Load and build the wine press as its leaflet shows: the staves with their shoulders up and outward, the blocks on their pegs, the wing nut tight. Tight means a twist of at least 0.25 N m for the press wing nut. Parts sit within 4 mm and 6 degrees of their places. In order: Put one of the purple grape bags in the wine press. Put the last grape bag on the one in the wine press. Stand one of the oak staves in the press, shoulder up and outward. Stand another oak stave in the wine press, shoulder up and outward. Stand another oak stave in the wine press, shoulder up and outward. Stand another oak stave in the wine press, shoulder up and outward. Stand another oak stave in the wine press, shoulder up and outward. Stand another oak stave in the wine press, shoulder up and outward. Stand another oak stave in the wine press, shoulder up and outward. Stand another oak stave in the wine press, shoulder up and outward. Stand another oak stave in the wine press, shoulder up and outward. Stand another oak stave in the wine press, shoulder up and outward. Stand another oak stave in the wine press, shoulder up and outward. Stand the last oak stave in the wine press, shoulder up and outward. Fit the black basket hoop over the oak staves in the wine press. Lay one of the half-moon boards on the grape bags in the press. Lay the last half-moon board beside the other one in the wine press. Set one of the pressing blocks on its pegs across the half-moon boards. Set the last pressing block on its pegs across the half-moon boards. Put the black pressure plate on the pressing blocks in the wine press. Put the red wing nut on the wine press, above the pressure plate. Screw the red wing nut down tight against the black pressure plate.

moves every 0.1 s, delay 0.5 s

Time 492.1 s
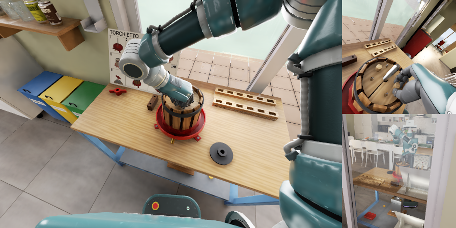C554 R506591328506600506600494495008t516534624i525559626m506555624r490543556l478542551e541502301

hold
hold
hold
hold
hold
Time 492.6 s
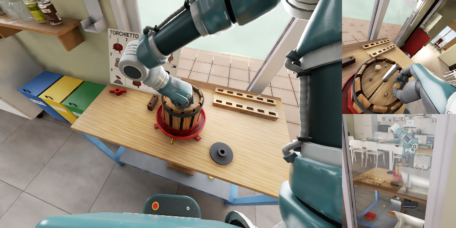C554 R506592328507599508599494491008t516534624i525559626m506555624r490543556l478542551e537499298

R500500499t503515495
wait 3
R499501499t502508498i499496499m500497499
Rt499500500i500499500m500499500
Rt500499500i500501500m500501500
R500499499t500498500i500501500m500502500
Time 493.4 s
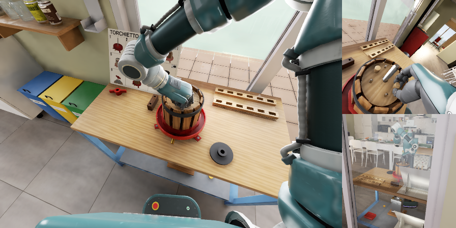C554 R506592328508599509599493489008t517534624i525559626m506555624r490543556l478542551e535497297

R499493499t500498500i500502500m500503500
R499484499t500498500i500503500m500503500
R499470499t500493500i499508499m500510500r500499504l500499501
R500457499500498500500t499495500l500498505
R501447503500488501500r500498507l500499504
R503445509499476501500i500501500l500499503
R507457521499466500500r500500503l500500502
R511473533499460500500r500500502
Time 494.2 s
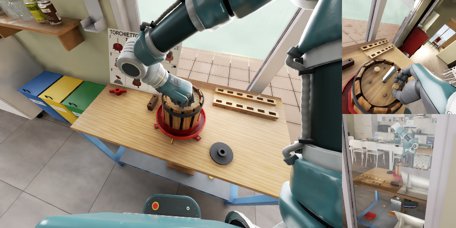C554 R506589328508599509599493489015t516530624i525562626m506559625r490543556l478542551e535496296

R514487544499457500500m500501500r500500502l501500502e549515505
R516495551499457500500
R517503552499457500500l500500502
R516508550499457500500l500500502
R513518543500457499500r500499501e540532505
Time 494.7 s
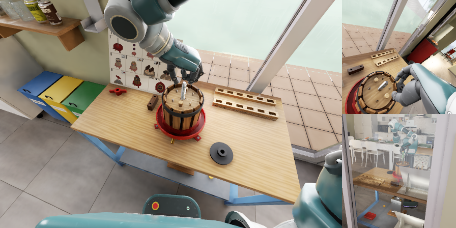C554 R507565333504599509598494518028t516525624i524569625m506568625r490541563l478540556e547487286

R510530536500457499500e536535506
R508542529500456499500e533540508
R507550524500457499500e530544509
R506552520500459500500e523545510
R504550518500461500500
